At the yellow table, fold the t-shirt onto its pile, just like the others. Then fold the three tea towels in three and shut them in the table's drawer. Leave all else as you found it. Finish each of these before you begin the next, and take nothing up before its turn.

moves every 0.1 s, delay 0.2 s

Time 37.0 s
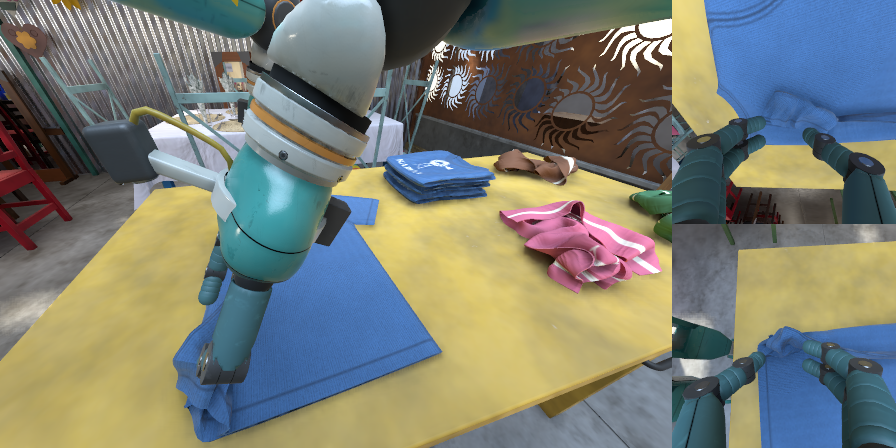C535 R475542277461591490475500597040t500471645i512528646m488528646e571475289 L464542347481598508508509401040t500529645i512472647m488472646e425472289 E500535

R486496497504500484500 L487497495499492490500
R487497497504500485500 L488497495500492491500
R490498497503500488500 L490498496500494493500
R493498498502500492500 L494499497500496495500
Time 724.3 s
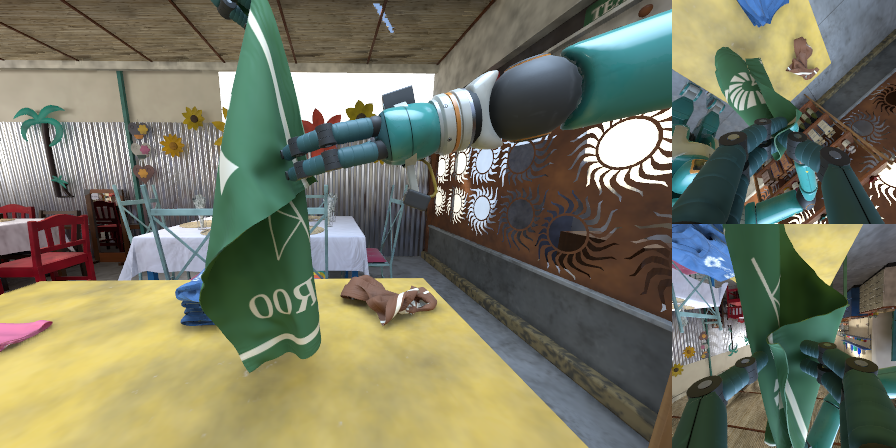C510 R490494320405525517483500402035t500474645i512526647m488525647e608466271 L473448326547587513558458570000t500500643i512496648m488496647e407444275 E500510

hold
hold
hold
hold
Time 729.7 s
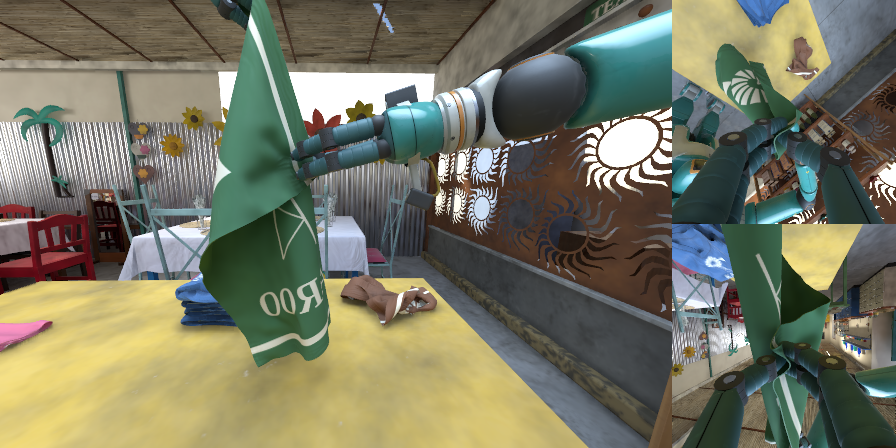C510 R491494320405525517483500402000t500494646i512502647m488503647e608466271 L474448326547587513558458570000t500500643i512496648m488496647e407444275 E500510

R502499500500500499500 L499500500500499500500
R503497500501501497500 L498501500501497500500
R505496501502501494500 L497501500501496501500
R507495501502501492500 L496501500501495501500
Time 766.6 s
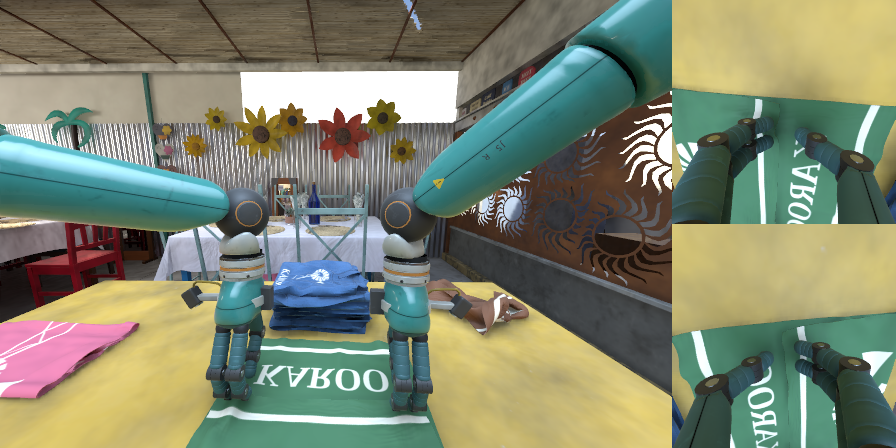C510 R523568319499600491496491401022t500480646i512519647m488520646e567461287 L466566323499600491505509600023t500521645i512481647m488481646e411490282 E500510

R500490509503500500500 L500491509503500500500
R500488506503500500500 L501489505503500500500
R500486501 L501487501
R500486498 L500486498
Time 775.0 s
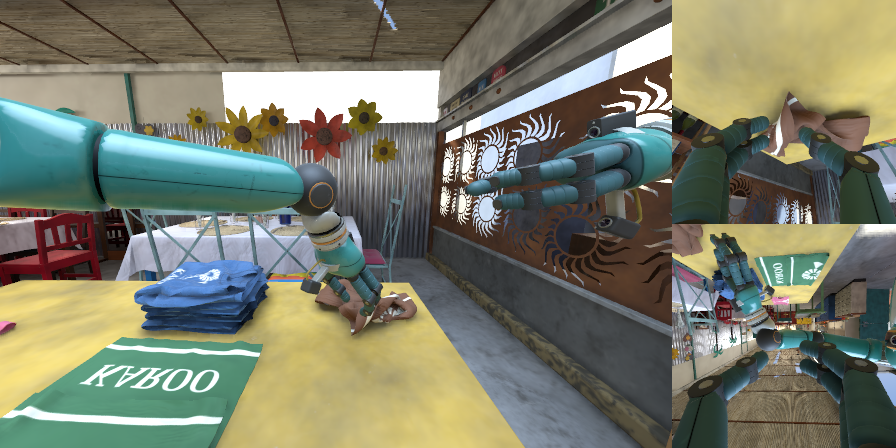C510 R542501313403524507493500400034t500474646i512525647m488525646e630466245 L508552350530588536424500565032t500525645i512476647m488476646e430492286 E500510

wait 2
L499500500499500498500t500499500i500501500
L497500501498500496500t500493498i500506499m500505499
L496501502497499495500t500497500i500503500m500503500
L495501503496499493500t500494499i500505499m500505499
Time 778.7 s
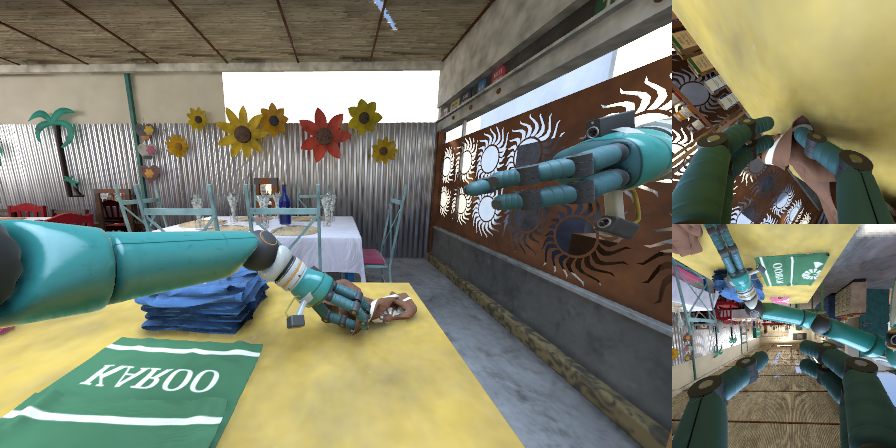C510 R542501313403524507493500400034t500474646i512525647m488525646e630466245 L510565353576564509442562553022t500520646i512481646m488481646e437511280 E500510

L507500499
L506500499
L504500499
hold
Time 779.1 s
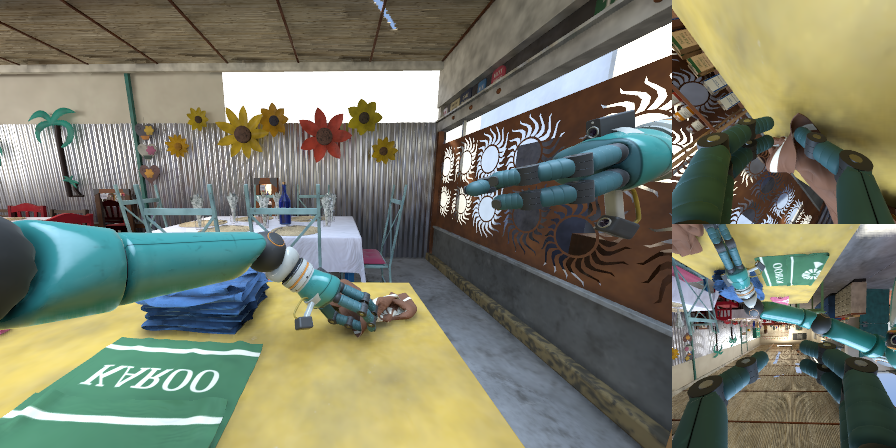C510 R542501313403524507493500400034t500474646i512525647m488525646e630466245 L513565353576564509442562553022t500520646i512481646m488481646e439511280 E500510

hold
hold
L500499502
L501499503
L502499503
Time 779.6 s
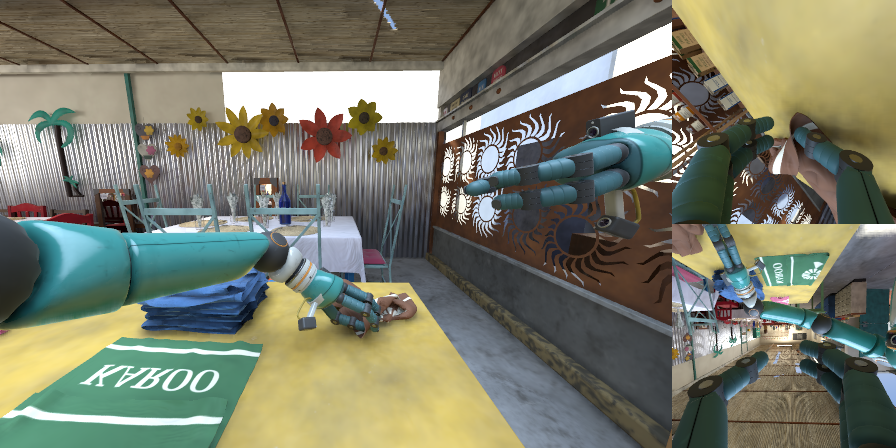C510 R542501313403524507493500400034t500474646i512525647m488525646e630466245 L513565352576564509441562552022t500520646i512481646m488481646e440511280 E500510

L502500503
L503500502
L504500501
L504500501
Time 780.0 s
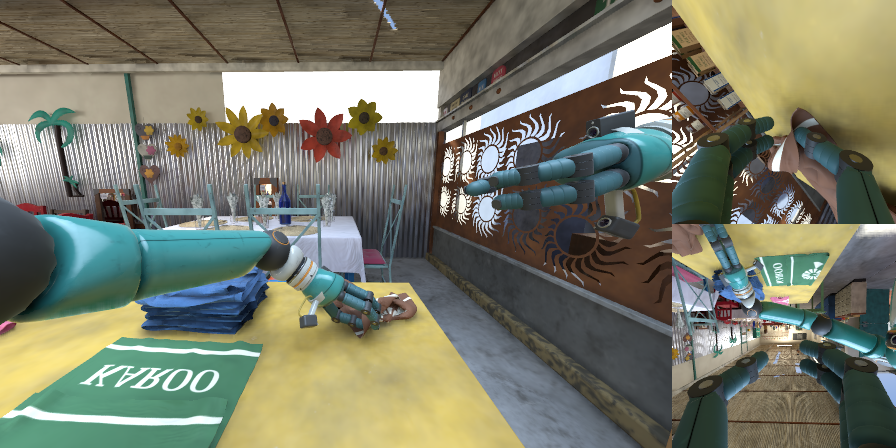C510 R542501313403524507493500400034t500474646i512525647m488525646e630466245 L514565354576564509442562552022t500520646i512481646m488481646e443510281 E500510

hold
L502500500
hold
hold
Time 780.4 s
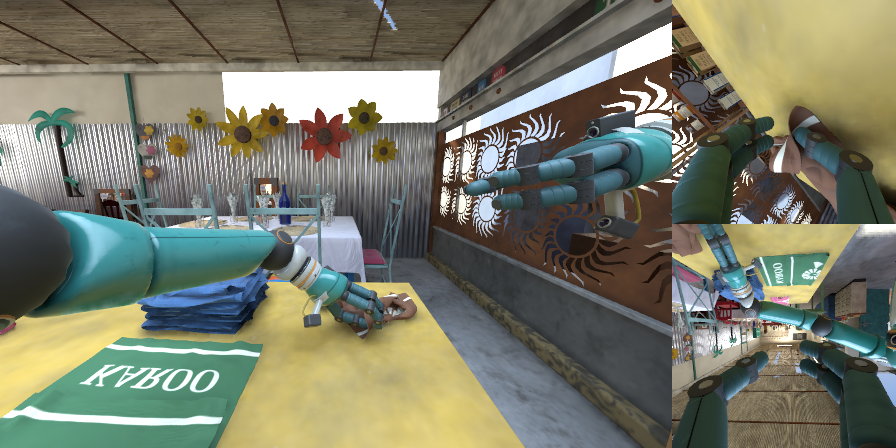C510 R542501313403524507493500400034t500474646i512525647m488525646e630466245 L515565354576564509442562552022t500520646i512481646m488481646e445509281 E500510

hold
Lt500495500i500504500m500505500
L500501500
Lt500494500i500504500m500505500
Lt500494500i500504500m500505500
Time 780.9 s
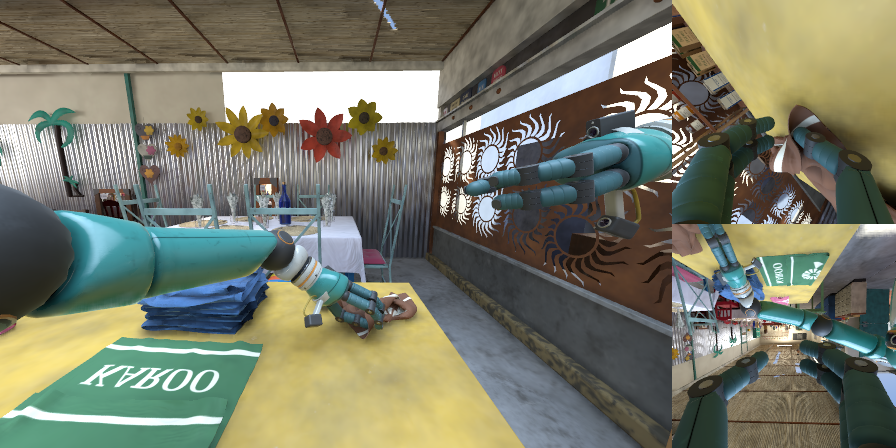C510 R542501313403524507493500400034t500474646i512525647m488525646e630466245 L515565354576564509442562552014t500516646i512484646m488485647e445509281 E500510

Lt500495500i500504500m500505500
Lt500494500i500504500m500505500
Lt500495500i500505500m500505500
Lt500495500i500505500m500505500
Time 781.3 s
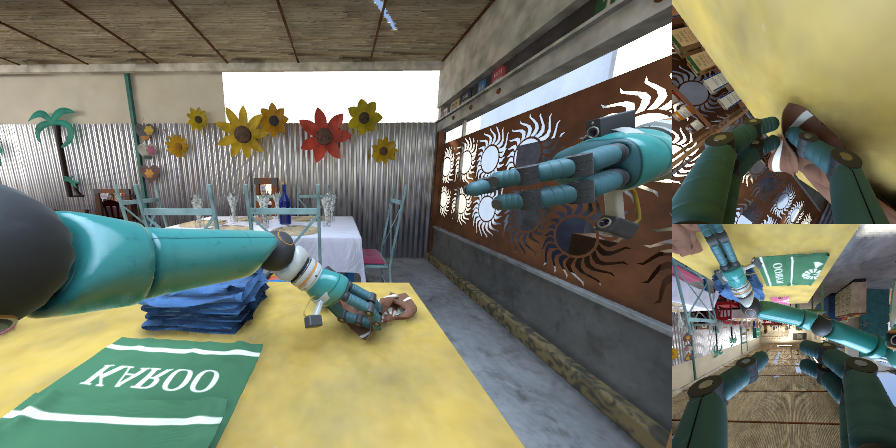C510 R542501313403524507493500400034t500474646i512525647m488525646e630466245 L516565354576564509442562552003t500509646i512489646m488491647e445509281 E500510

Lt500494500i500505500m500505500
Lt500494500i500505500m500506500
Li500505500m500507499
Lt500497499i500506500
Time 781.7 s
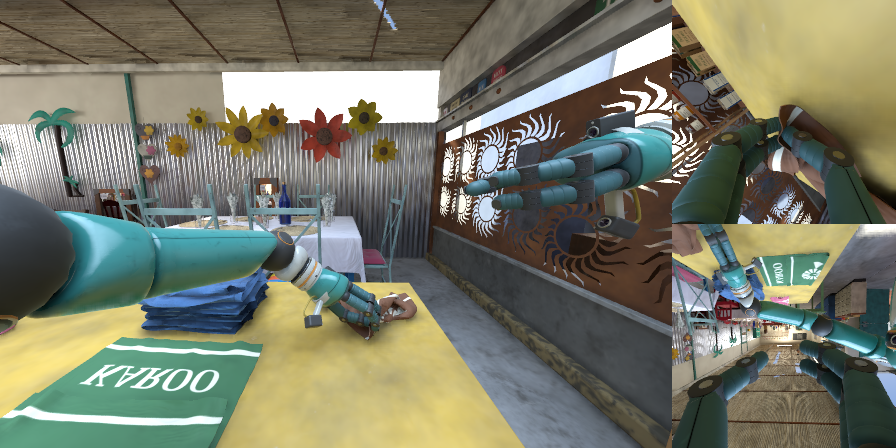C510 R542501313403524507493500400034t500474646i512525647m488525646e630466245 L516565354576564509442562552000t500506647i512493648m488494648e445509281 E500510

Li500507499m500504498
Lt500486494i500509496m500511495
Lt500477487i500515491m500518491
Lt500470481i500521487m500524487
Li500521488
hold
L500499500
L500496499
L499492499501501501500
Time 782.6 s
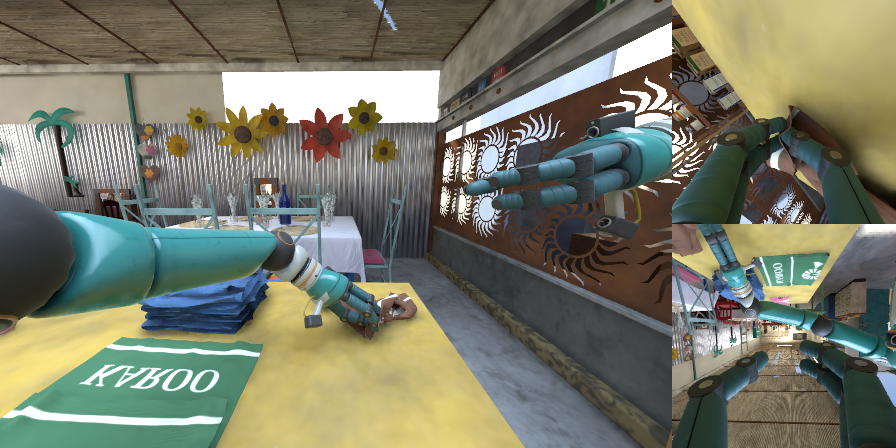C510 R542501313403524507493500400034t500474646i512525647m488525646e630466245 L516565354576564509442562552000t500504646i512495647m488495648e445509281 E500510

L499488500503503502500
L499484500504504502500
L499479500504504503500e487489505
L498475500505505503500e486485506
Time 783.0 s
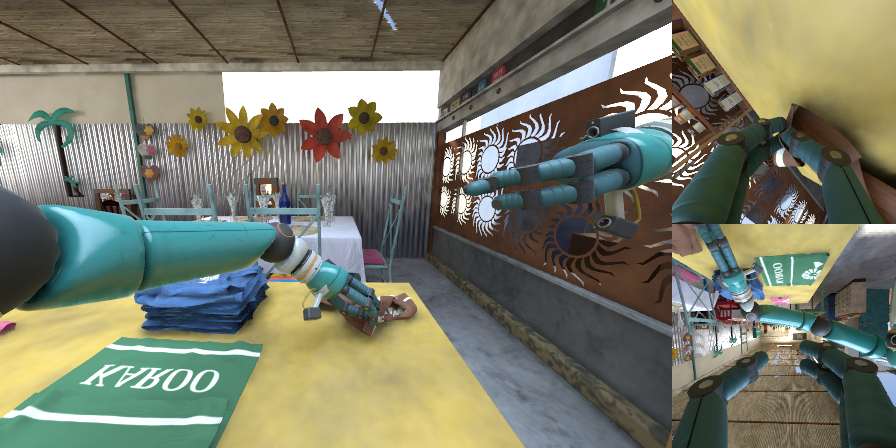C510 R542501313403524507493500400034t500474646i512525647m488525646e630466245 L515559354575566509442558558000t500504646i512495647m488495648e441508282 E500510

L497471500506506504500
L497469499506507505500
L496467499507508505500
L496466498508508505500
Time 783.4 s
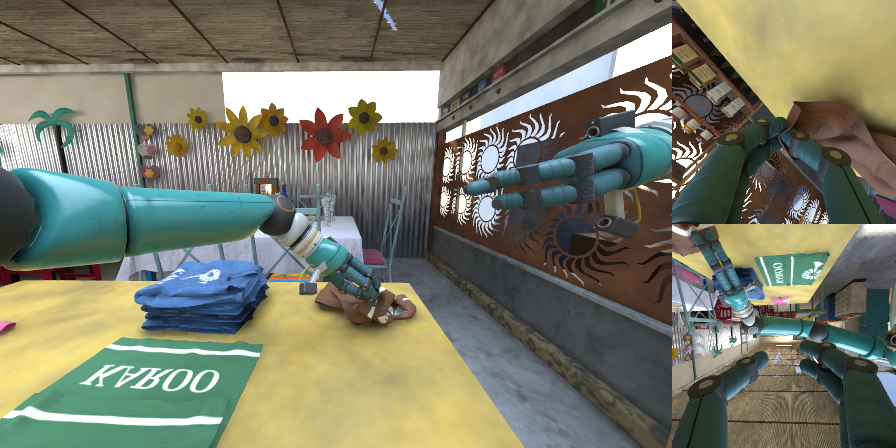C510 R542501313403524507493500400034t500474646i512525647m488525646e630466245 L514546353571570508444548568000t500504646i512495647m488495648e435501284 E500510

L497467497508508506500t500473483
L497467498508508506500
L496467497507508506500
L496467496507508506500
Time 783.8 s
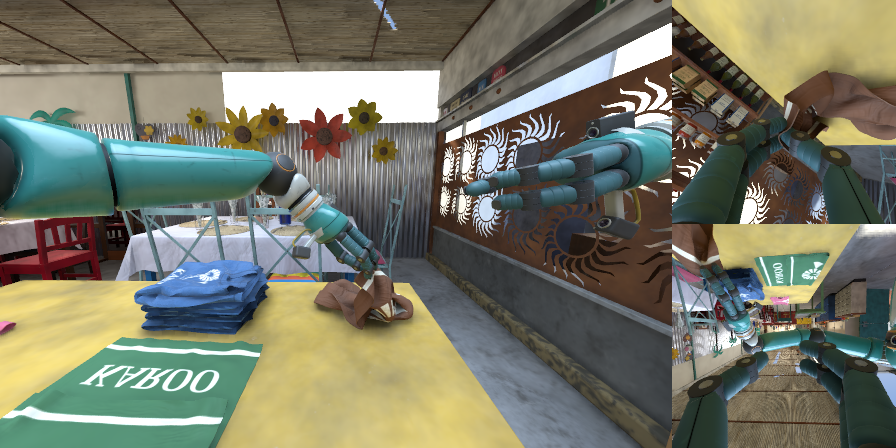C510 R542501313403524507493500400034t500474646i512525647m488525646e630466245 L512533353566574509449536578000t500504646i512495647m488495648e431493286 E500510

L496467496508508506500e493476503
L496467495508508505500
L495467495508508505500
L495468495508508506500
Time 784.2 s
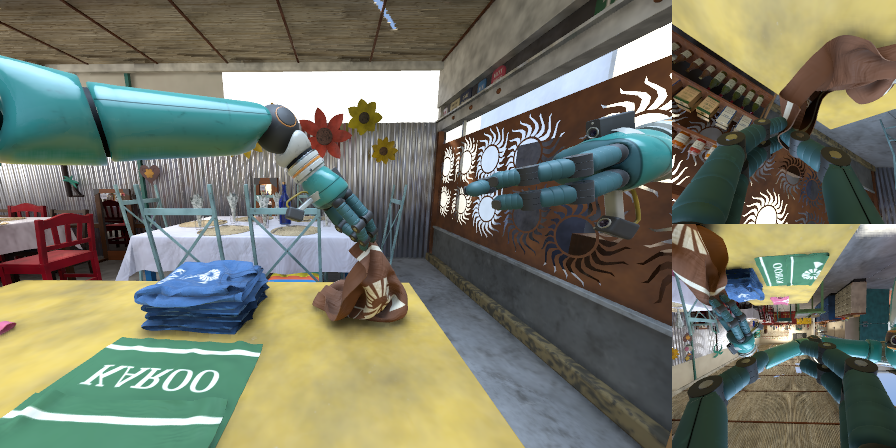C510 R542501313403524507493500400034t500474646i512525647m488525646e630466245 L510519351561579511456522587000t500504646i512495647m488495648e428483287 E500510

L495468494508508506500
L495467494507508506500
L494467493507508505500
L494468492507508505500
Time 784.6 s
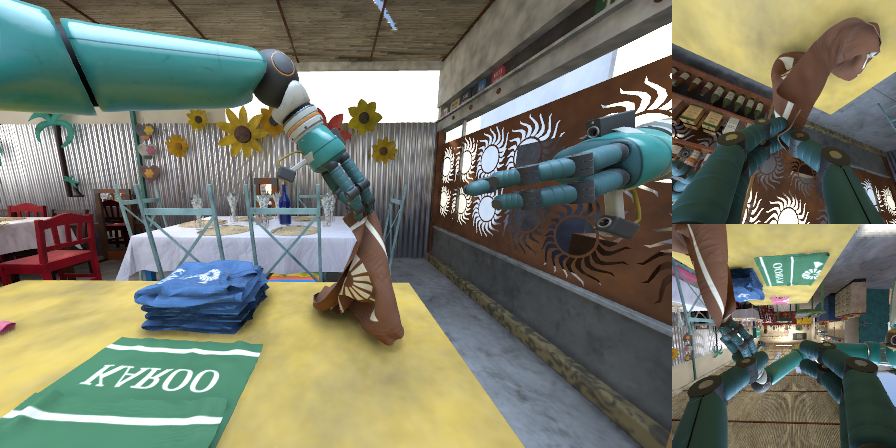C510 R542501313403524507493500400034t500474646i512525647m488525646e630466245 L508503348554583514467506594000t500504646i512495647m488495648e426475288 E500510

L493469491507507505500e494477497
L494469490507507505500
L493469490507507505500
R500501500499500500500 L493471489507507506500
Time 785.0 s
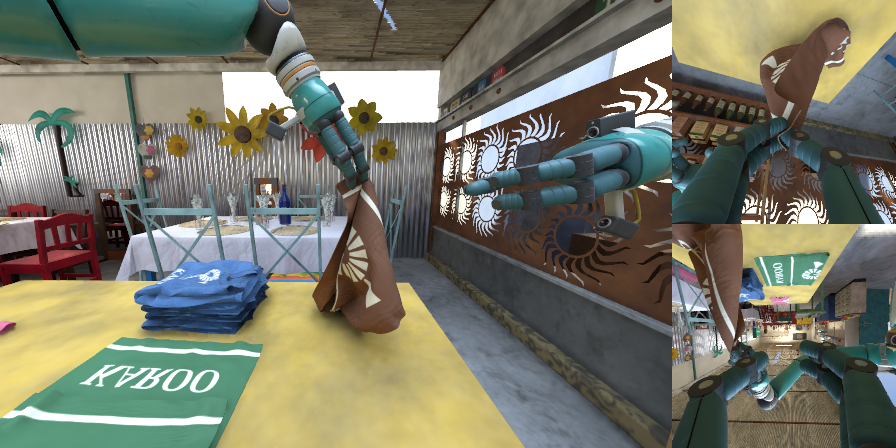C510 R542501313403524507493501400034t500474646i512525647m488525646e630466245 L505491344550585517475495597000t500504646i512495647m488495648e424466286 E500510

L492469489507507506500
R500500500 L492469488507508505500
L492470487507508505500
L492471487507507505500
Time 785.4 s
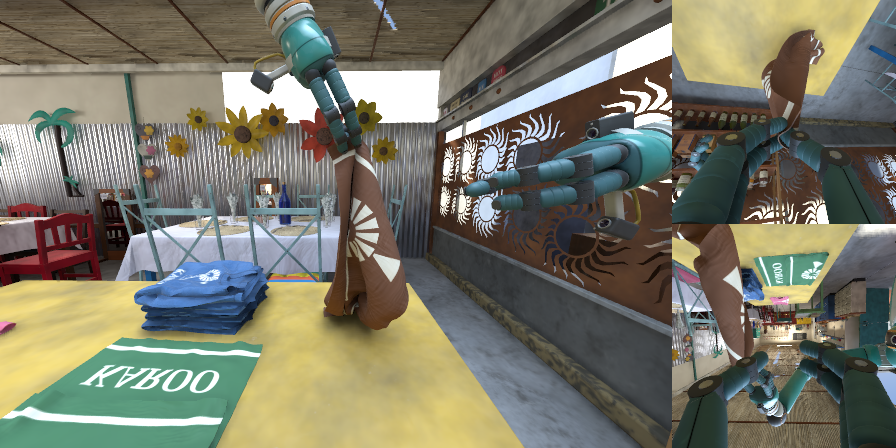C510 R542501313403524506493500400034t500474646i512525647m488525646e630466245 L501477339544587522489482598000t500504646i512495647m488495648e422458285 E500510

L492471486507507505500
L491471485506507505500
L491472484506506505500e493480492
L490473483506506504500
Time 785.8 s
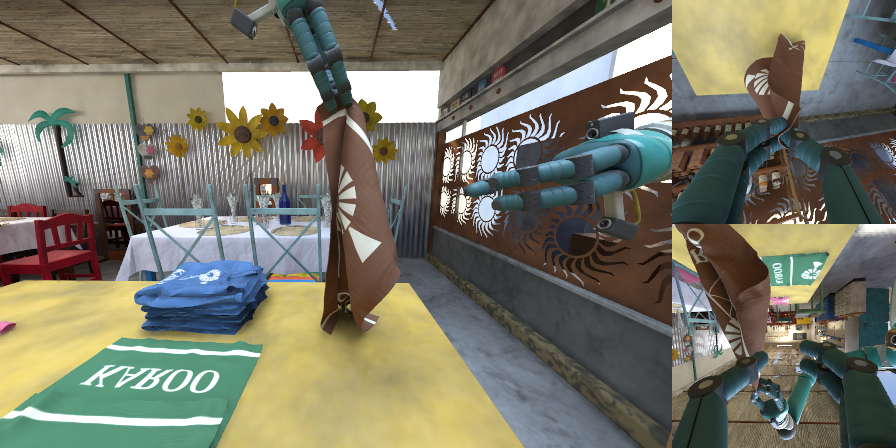C510 R542501313403524506493500400034t500474646i512525647m488525646e630466245 L498466333541588526499472596000t500504646i512495647m488495648e420450282 E500510

L490474482505506504500
L490474482505506504500
L491477483505505504500
L492481485505504504500
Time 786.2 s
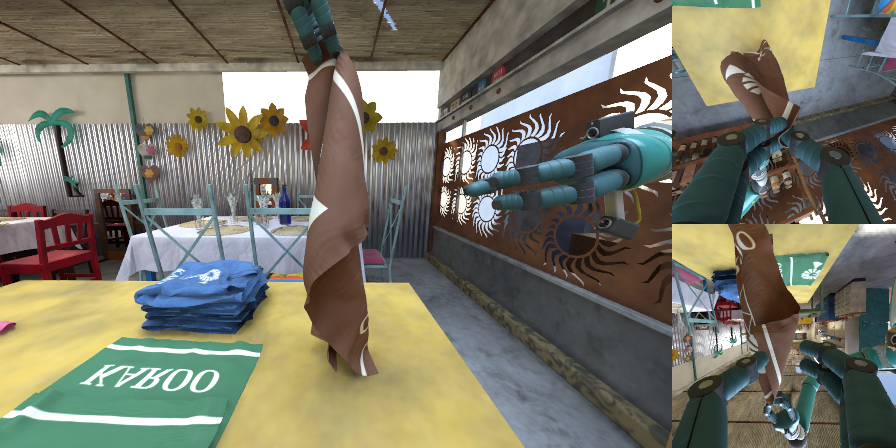C510 R542501313403524506493500400034t500474646i512525647m488525646e630466245 L493453325537588530510464593000t500504646i512495647m488495648e416443279 E500510

L493484487504504503500
L493486489503503502500
L495489491502503502500
L497493493
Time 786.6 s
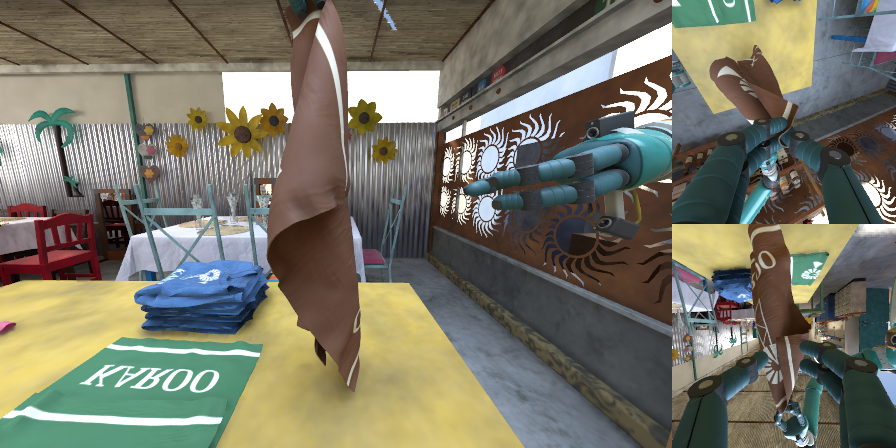C510 R542501313403524506493500400034t500474646i512525647m488525646e630466245 L490446320536587533516459590000t500503646i512495647m488495648e414439276 E500510

L499497497
hold
hold
L500500500
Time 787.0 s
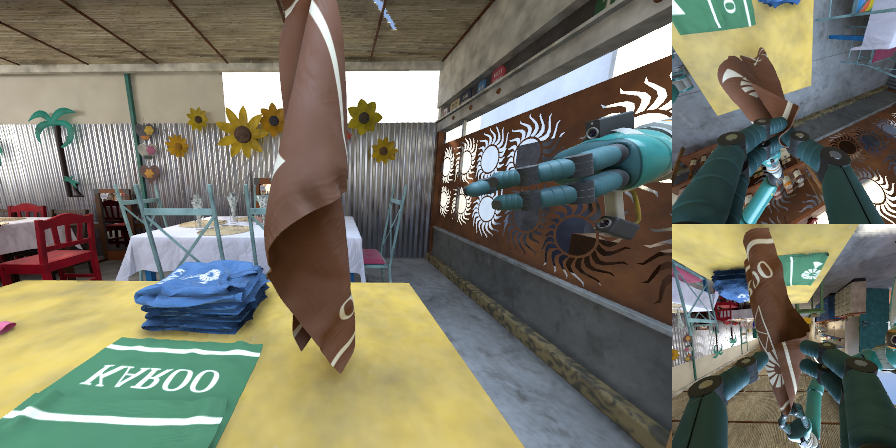C510 R542501313403524506493500400034t500474646i512525647m488525646e630466245 L489445318535588533518459589000t500504646i512495647m488495648e414438275 E500510

L500500500501500500500
hold
hold
hold
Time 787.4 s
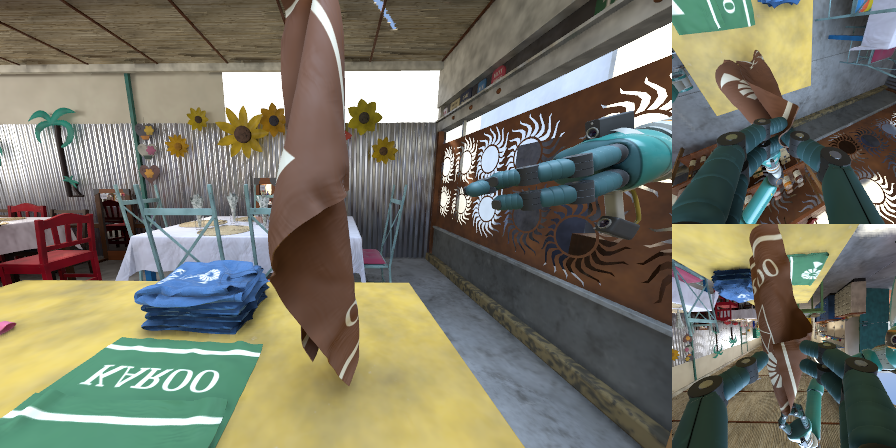C510 R542501313403524506493500400034t500474646i512525647m488525646e630466245 L489445318535587534518458589000t500503646i512495647m488495648e413438275 E500510

hold
hold
hold
hold
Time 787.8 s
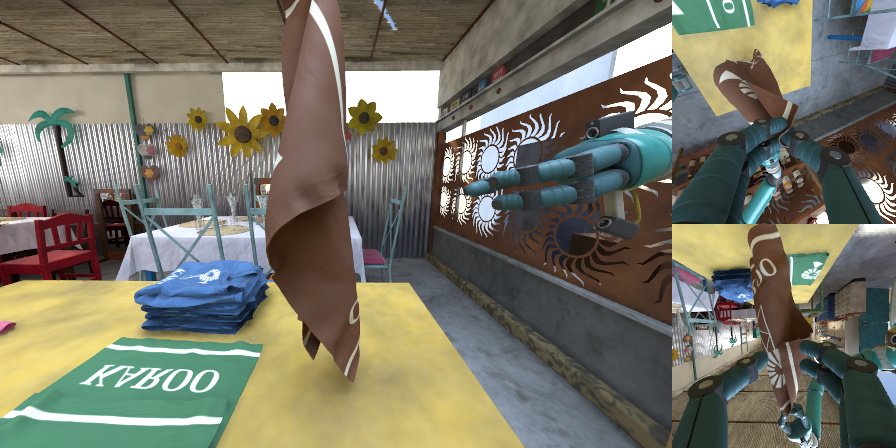C510 R542501313403524506493500400034t500474646i512525647m488525646e630466245 L489445318535587534518458589000t500503646i512495647m488495648e413438275 E500510

hold
hold
hold
hold
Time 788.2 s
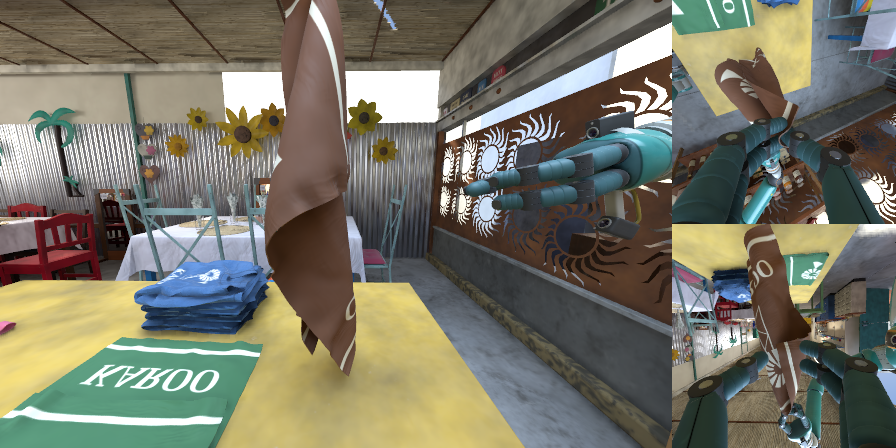C510 R542501313403524506493500400034t500474646i512525647m488525646e630466245 L489445318535587534518458589000t500503646i512495647m488495648e413438275 E500510

hold
hold
hold
hold
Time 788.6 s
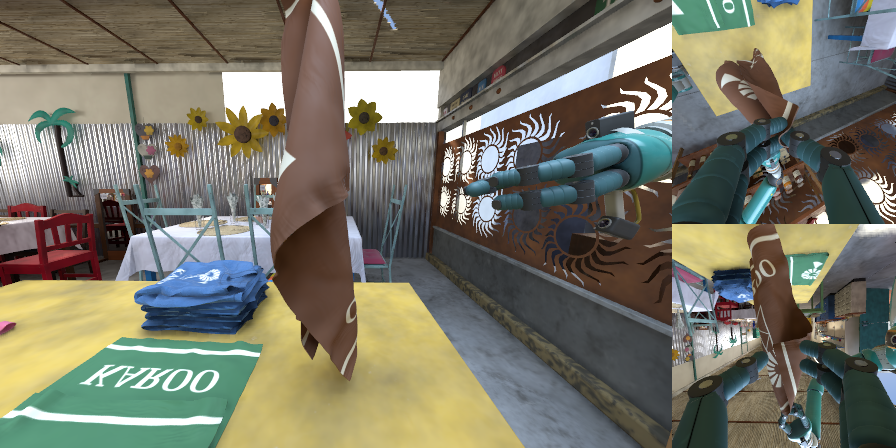C510 R542501313403524506493500400034t500474646i512525647m488525646e630466245 L489445318535587534518458589000t500503646i512495647m488495648e413438275 E500510

hold
hold
hold
hold
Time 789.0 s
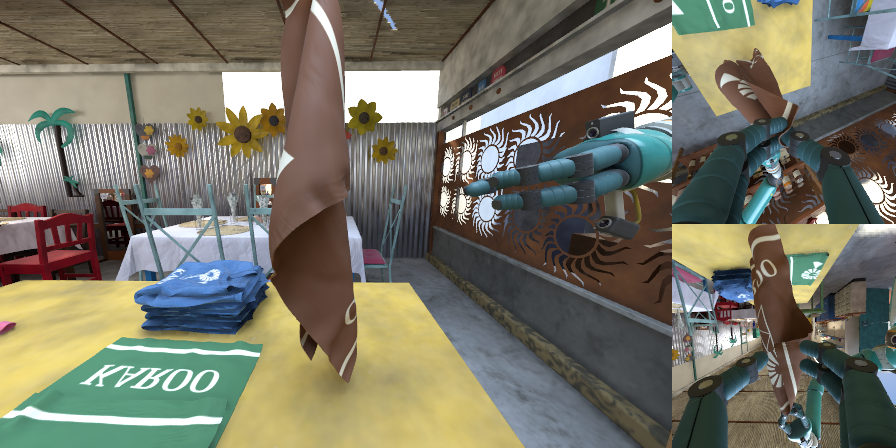C510 R542501313403524506493500400034t500474646i512525647m488525646e630466245 L489445318535587534518458589000t500503646i512495647m488495648e413438275 E500510

hold
hold
hold
hold
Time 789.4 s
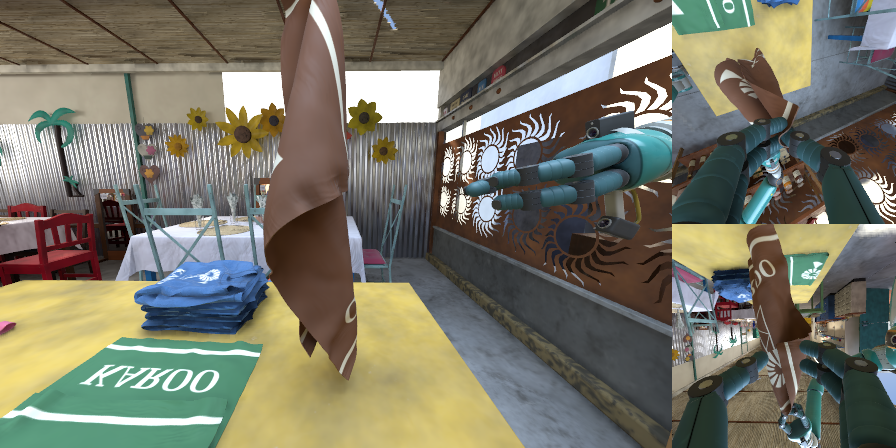C510 R542501313403524506493500400034t500474646i512525647m488525646e630466245 L489445318535587534518458589000t500503646i512495647m488495648e413438275 E500510

hold
hold
hold
hold
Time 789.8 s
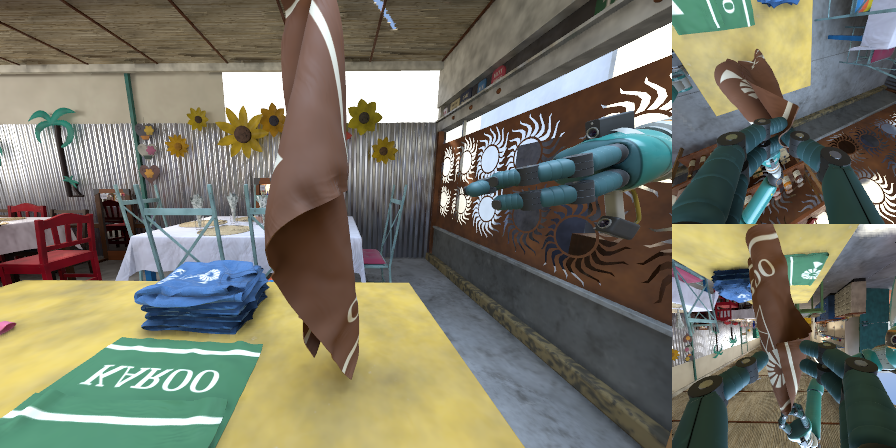C510 R542501313403524506493500400034t500474646i512525647m488525646e630466245 L489445318535587534518458589000t500503646i512495647m488495648e413438275 E500510

hold
hold
hold
hold
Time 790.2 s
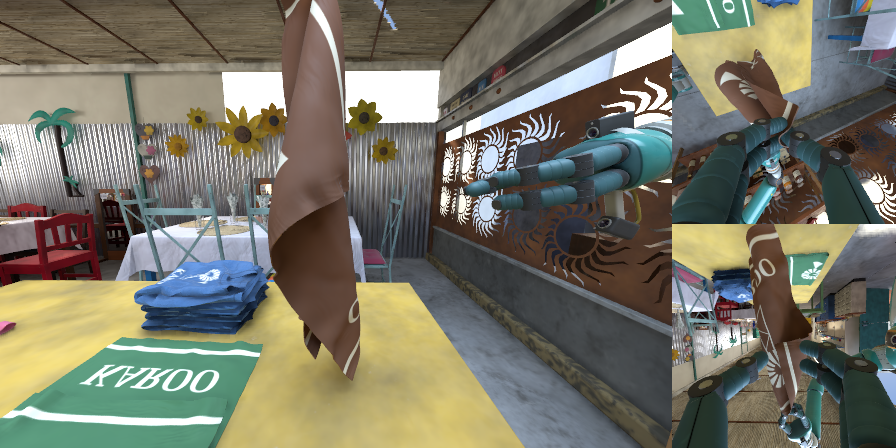C510 R542501313403524506493500400034t500474646i512525647m488525646e630466245 L489445318535587534518458589000t500503646i512495647m488495648e413438275 E500510

hold
hold
hold
hold
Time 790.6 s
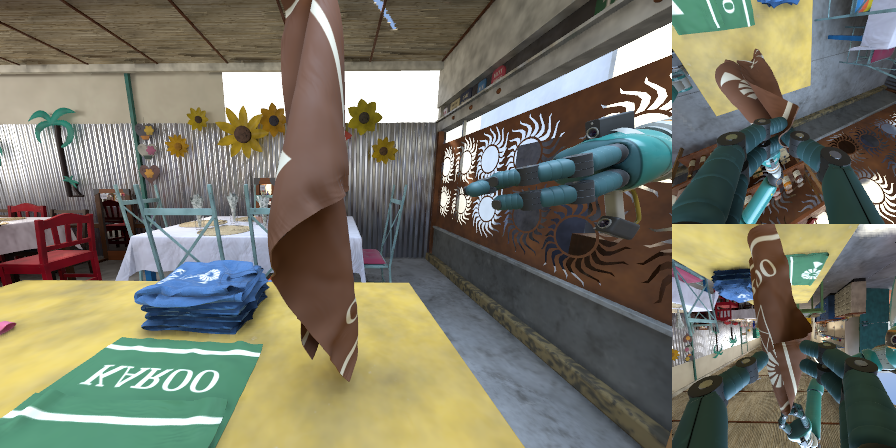C510 R542501313403524506493500400034t500474646i512525647m488525646e630466245 L489445318535587534518458589000t500503646i512495647m488495648e413438275 E500510

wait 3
L500500500500501501500
L500500500500501503500
L500500501501501505500
L501500502501502506500
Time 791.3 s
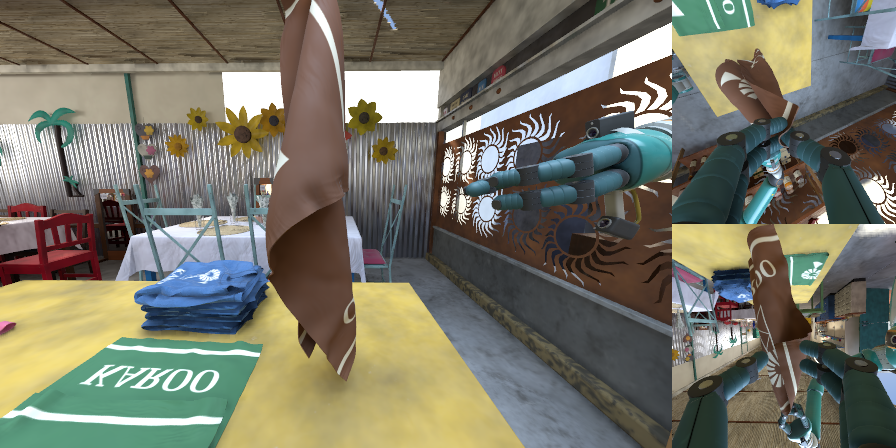C510 R542501313403524506493500400034t500474646i512525647m488525646e630466245 L489445318533588534520459589000t500504646i512495647m488495648e414438275 E500510

L501500502501502507500
L501500502501502508500
L501500503502503509500
L501500503502503510500e513489498
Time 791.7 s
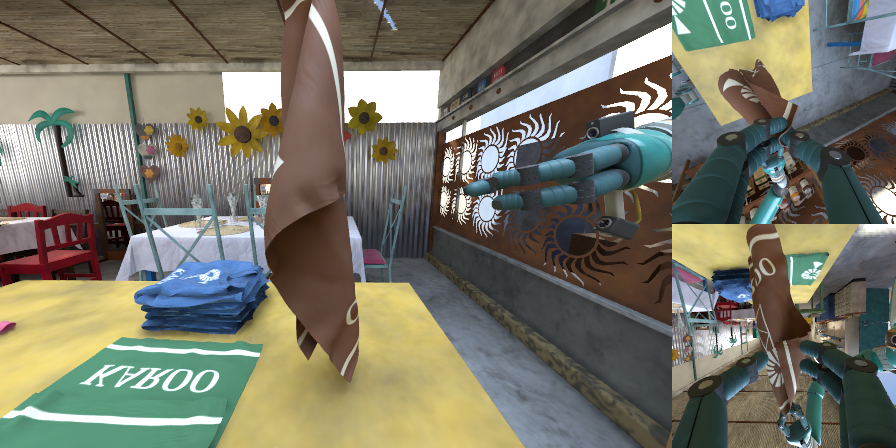C510 R542501313403524506493500400034t500474646i512525647m488525646e630466245 L489445319525590534526460588000t500504646i512495647m488495648e418435276 E500510

L501501503502503511500e512486495
L501500503502503511500e512484493
L501500503502503511500e513483493
L501501503502503511500e512485493
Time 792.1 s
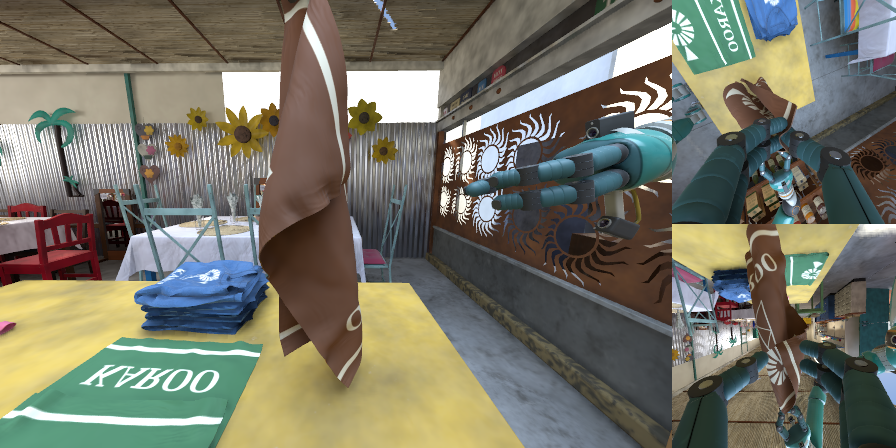C510 R542501313403524506493500400034t500474646i512525647m488525646e630466245 L489445320512593536536462585000t500504646i512495647m488495648e424430274 E500510

L501501503502503511500
L501499503502503511500e514488494
L501501504502503511500e513488493
L501501503502503511500e514491495
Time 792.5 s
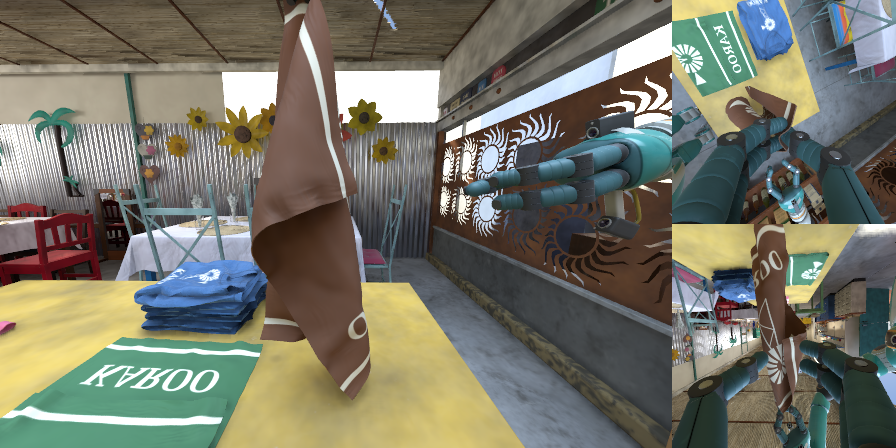C510 R542501313403524506493500400034t500474646i512525647m488525646e630466245 L489445322497592538547468582000t500504646i512495647m488495648e430424271 E500510

L501501503502503511500
L501501503502503511500e514492495
L501502503502503511500e513490493
L501500503502503510500
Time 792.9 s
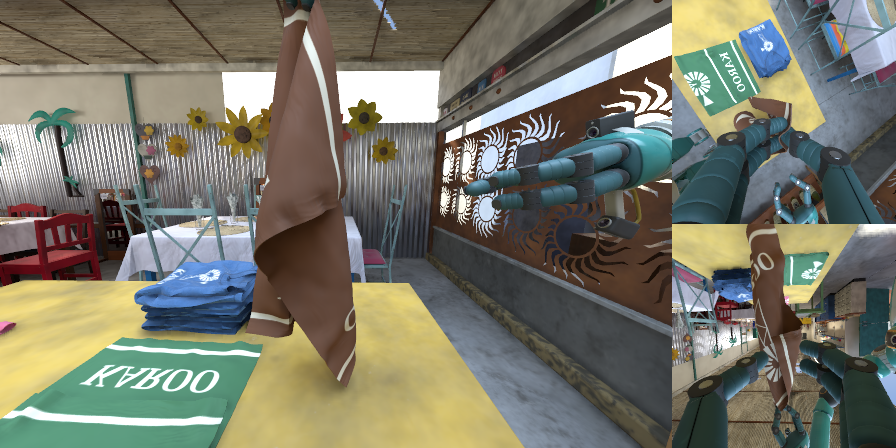C510 R542501313403524506493500400034t500474646i512525647m488525646e630466245 L490446323485590541554473579000t500504646i512495647m488495648e436421270 E500510

L501500502502503509500e511495496
L500501502501503509500
L501501502501502508500e510494494
L501501503501502506500
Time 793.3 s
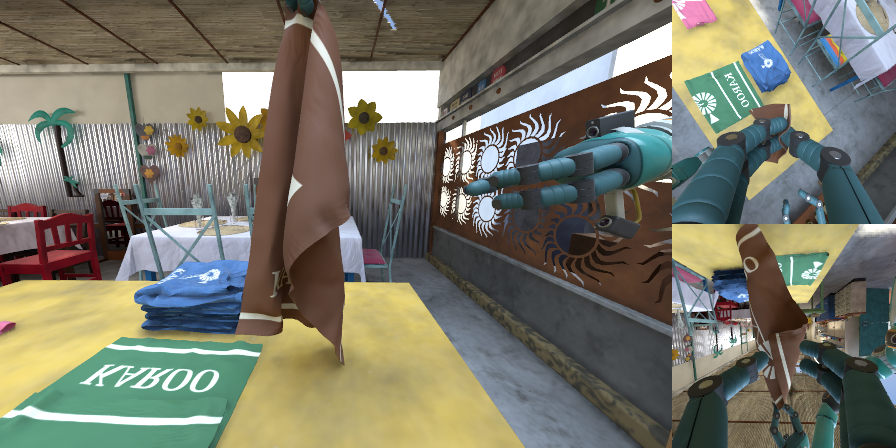C510 R542501313403524507493500400034t500474646i512525647m488525646e630466245 L490446324474586544561480576000t500504646i512495647m488495648e441418268 E500510

L501500502501501504500
L500500500501501503500
L499500500
L499500500500500501500
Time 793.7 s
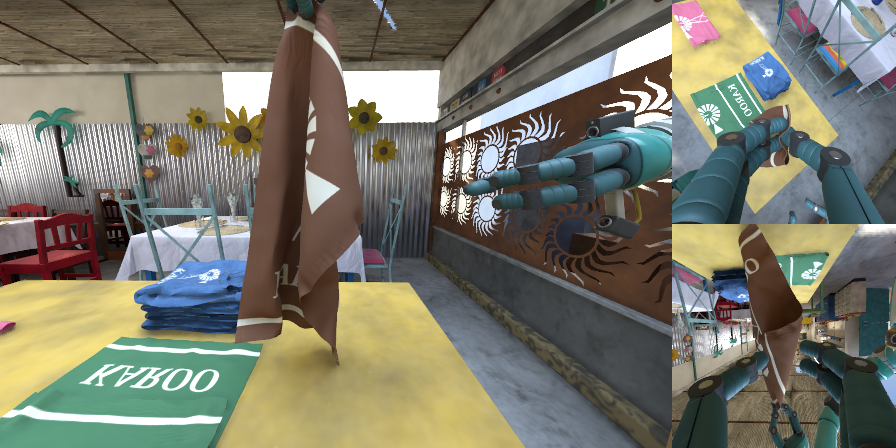C510 R542501313403524506493500400034t500474646i512525647m488525646e630466245 L490446325469584545564483575000t500504646i512495647m488495648e444417267 E500510

L500500500
hold
hold
hold
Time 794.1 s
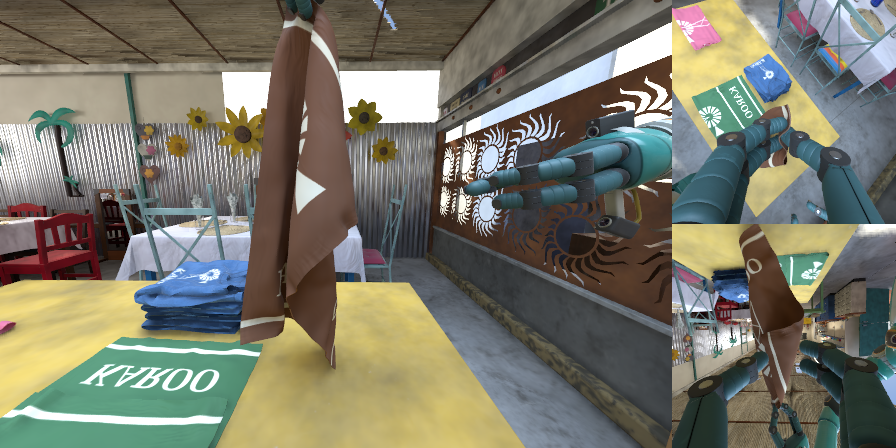C510 R542501313403524506493500400034t500474646i512525647m488525646e630466245 L490446325468583545564484575000t500504646i512495647m488495648e444417267 E500510

hold
hold
hold
hold
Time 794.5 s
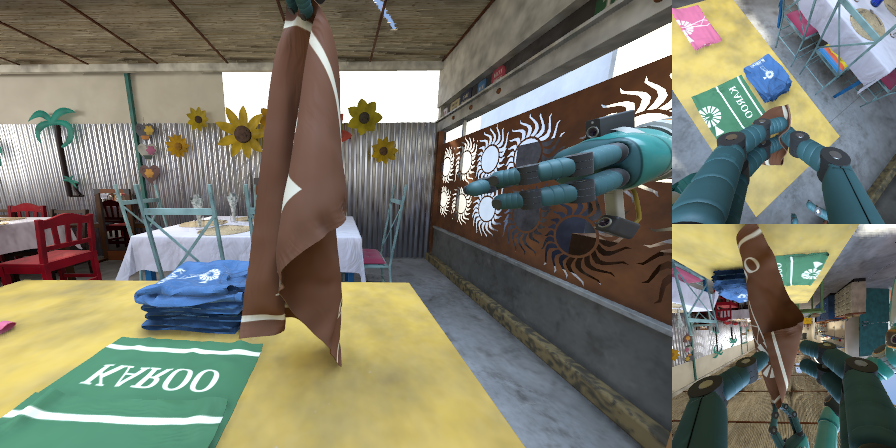C510 R542501313403524506493500400034t500474646i512525647m488525646e630466245 L490446325468583545564484575000t500504646i512495647m488495648e444417267 E500510

hold
hold
hold
hold
